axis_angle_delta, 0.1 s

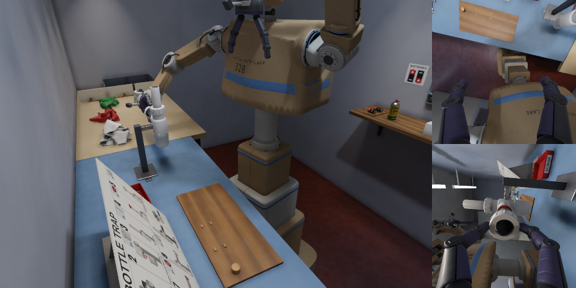R 376 -336 191, 25 97 1, 4 0 -100, 49, tips 0 -33 146, 0 33 146. L 254 125 472, 0 0 -100, 0 -100 0, 126, tips 0 75 146, 0 -74 147. Base. Camera 844 703 592, -55 -70 -46, -77 63 -3

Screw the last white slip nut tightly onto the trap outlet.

right position: 0.4 1.7 0.0; rotation: -0.24 -0.97 0.00 13.9; gripper: 3.5; thumb: 0.0 2.1 -0.6; index: 0.0 -3.0 -0.9
left position: 0.0 0.0 0.0
base: 0.0 0.0 0.0
